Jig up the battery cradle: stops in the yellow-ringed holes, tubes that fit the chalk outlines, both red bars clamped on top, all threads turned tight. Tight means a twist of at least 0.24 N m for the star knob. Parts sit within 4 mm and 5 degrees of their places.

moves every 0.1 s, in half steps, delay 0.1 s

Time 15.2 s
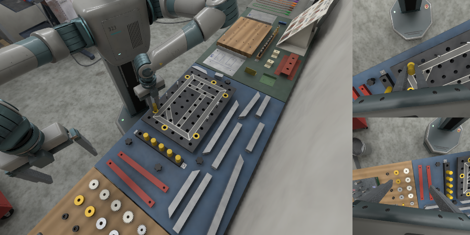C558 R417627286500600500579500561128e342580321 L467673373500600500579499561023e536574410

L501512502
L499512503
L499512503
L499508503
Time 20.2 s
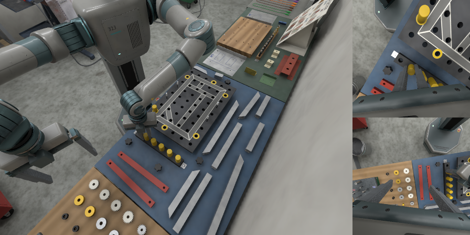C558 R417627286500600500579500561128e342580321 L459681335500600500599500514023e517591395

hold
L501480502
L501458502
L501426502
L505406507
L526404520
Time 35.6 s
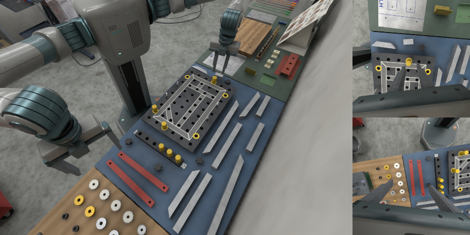C558 R439627293499600500579500561110e359576317 L551655419500600500593500462038e578585500

R630514540499500498460e618488496 L590482399e499490416
R627518539499500498468 L589492402e496492415
R626526540 L576496418
R623536539 L558498436
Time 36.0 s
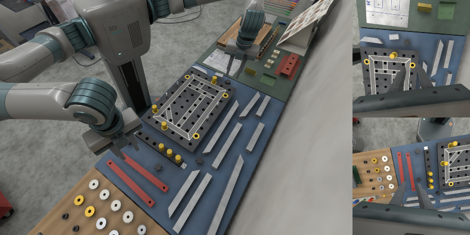C558 R461630299499600500579500561038e378574316 L566650403499600500593501462038e578582487

R620548538 L534500462
R615560536
R603576532
R590590529 L500498500
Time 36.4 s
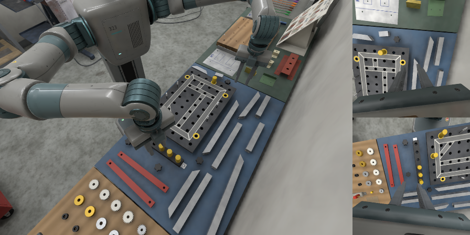C558 R482637305499600500579500561038e398576317 L573650395499600500593501462038e577582480

R568600523e569552508
R547604515e556554504 L498498501
R528592510e533550501
R513574505e522540500
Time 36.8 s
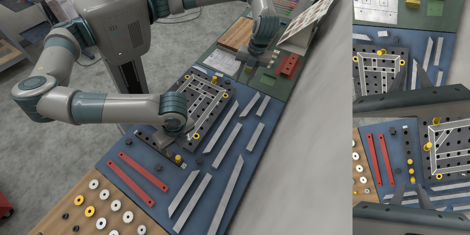C558 R495653309499600500579501561038e410584318 L574650395500600500593500462038e577582480

R503544503e508528499
hold
hold
hold
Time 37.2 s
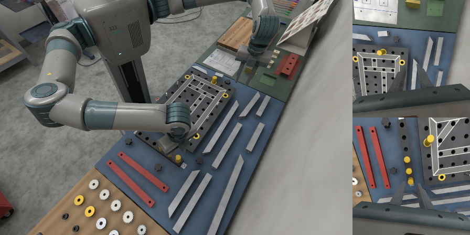C558 R497663309500600500579500561038e412589318 L574650395500600500593500462038e577582480

hold
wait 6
R495500498 L496496500
hold
hold
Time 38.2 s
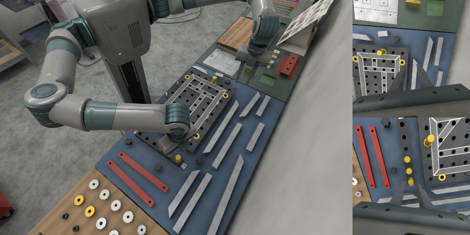C558 R497663309500600500579500561038e412589318 L574650395500600500593500462038e577582480

hold
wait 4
R498516501
R498538501
R498564501
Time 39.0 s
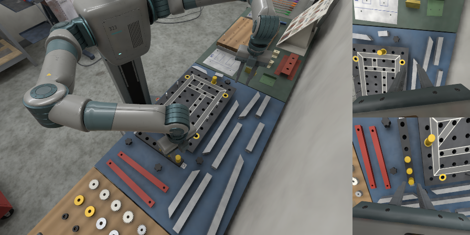C558 R497664309500600500579500561038e412590318 L573650395500600500593500462038e577582480

R497578499
R498572501
R498558501
R498534501
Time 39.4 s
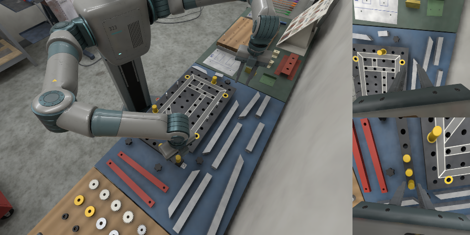C558 R497676309500600500579500561038e413596317 L573650394500600500593500462038e577582480

hold
hold
hold
R496498502500500500474
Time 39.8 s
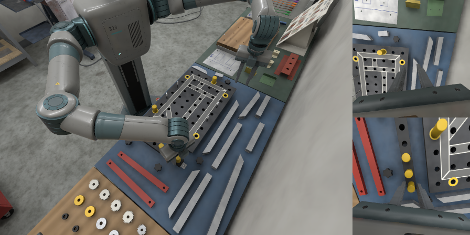C558 R497680309500600500579500561038e413599317 L573650395500600500593500462038e577582480

hold
hold
hold
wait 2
R498478501
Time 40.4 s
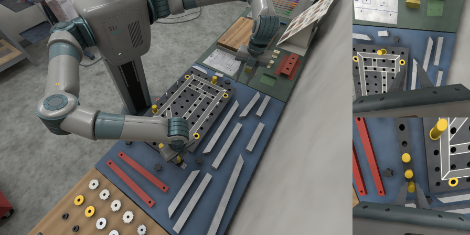C558 R497680309500600500579500561023e413599317 L573650394500600500593500462038e577582480

R498456501
R498424501
R500400506
R515394524
